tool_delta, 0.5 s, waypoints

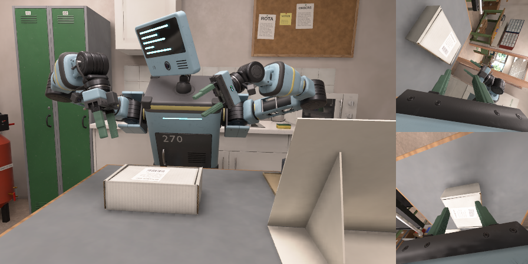R -253 122 721, 26 94 -19, 10 17 98, 60. L 11 37 784, -78 50 -39, -45 -87 -22, 51. Base. Camera 300, 0 15 99, 100 -2 0

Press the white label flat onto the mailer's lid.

R521499479504503499500 L500500500
